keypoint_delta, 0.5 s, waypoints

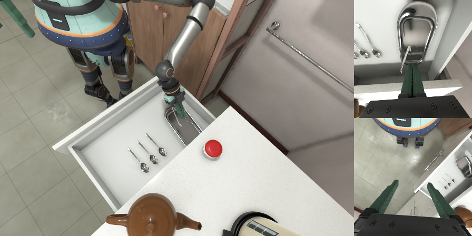R -397 353 387, 0 100 0, 97 0 -23, 80. L 91 682 302, 38 85 -36, 70 -1 72, 1. Camera 804, 9 92 39, 100 -10 0

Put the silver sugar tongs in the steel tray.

R500500500 L520583513508494493501494488
